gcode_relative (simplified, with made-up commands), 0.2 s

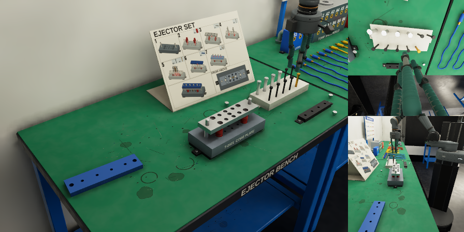R 152 -529 144, -1 1 -100, -22 -98 0, 30. Base. Camera 790 575 722, -13 -82 -56, -99 16 0

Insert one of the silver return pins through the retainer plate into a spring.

G91 G1 X47.5 Y0.1 Z-1.0 A0.0 B0.0 C-2.8 S29.7
